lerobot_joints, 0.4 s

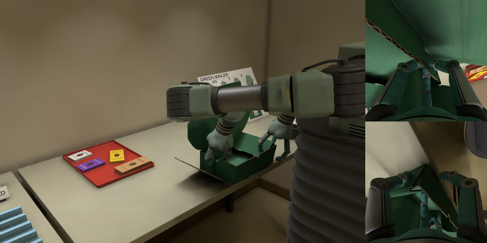R joints 59 34 -84 127 82 -116 8, 418 -109 835, 33 3 -94, -48 87 -14, 58, tips 0 -41 146, 34 19 146, -29 11 146. L joints 81 29 -106 107 79 -86 27, 515 115 831, 34 2 -94, -6 100 0, 0, tips 0 8 145, 2 -5 145, -8 -4 145. Torso joints 382. Base. Camera -221 874 1367, 72 -61 -33, -65 -76 -3
{"right_j1.pos": 59.2, "right_j2.pos": 33.7, "right_j3.pos": -84.3, "right_j4.pos": 127.2, "right_j5.pos": 81.9, "right_j6.pos": -115.6, "right_j7.pos": 7.5, "right_grip.pos": 41, "right_thumb_x.pos": 0.0, "right_thumb_y.pos": -40.9, "right_thumb_z.pos": 146.1, "right_index_x.pos": 34.1, "right_index_y.pos": 19.3, "right_index_z.pos": 145.9, "right_middle_x.pos": -29.0, "right_middle_y.pos": 10.9, "right_middle_z.pos": 146.3, "left_j1.pos": 80.5, "left_j2.pos": 28.7, "left_j3.pos": -106.2, "left_j4.pos": 107.4, "left_j5.pos": 79.4, "left_j6.pos": -86.1, "left_j7.pos": 26.6, "left_grip.pos": 0, "left_thumb_x.pos": 0.0, "left_thumb_y.pos": 8.3, "left_thumb_z.pos": 145.0, "left_index_x.pos": 1.9, "left_index_y.pos": -4.8, "left_index_z.pos": 144.9, "left_middle_x.pos": -7.6, "left_middle_y.pos": -3.9, "left_middle_z.pos": 145.1, "t1.pos": 381.5, "forward.pos": 0.0, "left.pos": 0.0, "turn_left.pos": 0.0}

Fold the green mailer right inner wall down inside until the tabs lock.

{"right_j1.pos": 58.1, "right_j2.pos": 36.0, "right_j3.pos": -78.7, "right_j4.pos": 123.4, "right_j5.pos": 83.4, "right_j6.pos": -107.3, "right_j7.pos": 6.0, "right_grip.pos": 46, "right_thumb_x.pos": 0.0, "right_thumb_y.pos": -41.9, "right_thumb_z.pos": 146.1, "right_index_x.pos": 36.1, "right_index_y.pos": 20.5, "right_index_z.pos": 146.9, "right_middle_x.pos": -35.7, "right_middle_y.pos": 20.7, "right_middle_z.pos": 147.2, "left_j1.pos": 79.4, "left_j2.pos": 28.6, "left_j3.pos": -106.5, "left_j4.pos": 106.1, "left_j5.pos": 79.2, "left_j6.pos": -85.3, "left_j7.pos": 25.9, "left_grip.pos": 16, "left_thumb_x.pos": 0.0, "left_thumb_y.pos": -12.4, "left_thumb_z.pos": 132.0, "left_index_x.pos": -21.6, "left_index_y.pos": 12.5, "left_index_z.pos": 122.7, "left_middle_x.pos": 18.5, "left_middle_y.pos": 11.0, "left_middle_z.pos": 124.4, "t1.pos": 380.7, "forward.pos": -0.1, "left.pos": -0.1, "turn_left.pos": 0.0}
